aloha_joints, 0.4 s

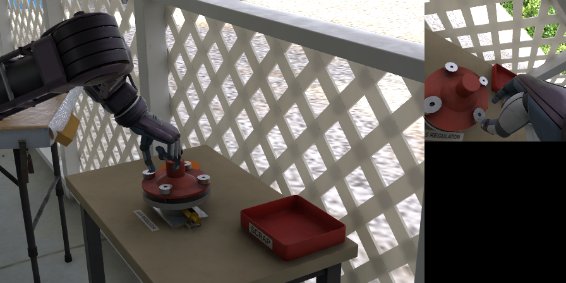R joints 136 54 -147 127 64 -74 113, 454 -282 128, 0 0 -100, 74 -67 0, 19, tips 13 17 104, 13 61 106, 5 36 62, -8 34 56, -18 33 50. Torso joints 626. Base. Camera -300 -1114 613, 68 64 -36, 67 -74 -3
[2.377, 0.949, -2.558, 2.209, 1.112, -1.289, 1.980, 0.24, 0.013, 0.017, 0.104, 0.013, 0.061, 0.106, 0.005, 0.036, 0.062, -0.008, 0.034, 0.056, -0.018, 0.033, 0.050, 0.626, 0.000, 0.000, 0.000]

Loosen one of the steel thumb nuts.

[2.332, 0.948, -2.562, 2.212, 1.065, -1.278, 2.015, 0.24, 0.013, 0.016, 0.105, 0.013, 0.062, 0.106, 0.005, 0.036, 0.062, -0.009, 0.034, 0.055, -0.018, 0.033, 0.050, 0.626, 0.000, 0.000, 0.000]
